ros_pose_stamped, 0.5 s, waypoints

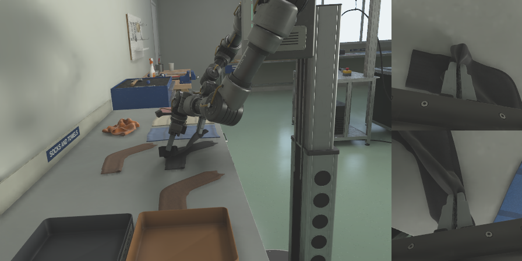R 326 -314 885, 30 20 -93, 55 -84 0, 4. L 460 -92 885, 37 1 -93, 3 -100 0, 4. Base. Camera 338 1214 1321, 0 -96 -27, -100 1 -5
right_pose: {position: {x: 0.3257, y: -0.3136, z: 0.8852}, orientation: {x: -0.942, y: -0.282, z: -0.177, w: 0.053}}
right_gripper: {position: 0.0038}
left_pose: {position: {x: 0.4596, y: -0.0918, z: 0.8852}, orientation: {x: -0.982, y: -0.014, z: -0.187, w: 0.004}}
left_gripper: {position: 0.0041}
base: {forward: 0.0000, left: 0.0000, turn_left: 0.000}

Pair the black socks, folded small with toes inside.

right_pose: {position: {x: 0.3054, y: -0.3015, z: 0.8561}, orientation: {x: -0.942, y: -0.287, z: -0.166, w: 0.049}}
right_gripper: {position: 0.0000}
left_pose: {position: {x: 0.4405, y: -0.0799, z: 0.8561}, orientation: {x: -0.985, y: -0.014, z: -0.175, w: 0.005}}
left_gripper: {position: 0.0002}
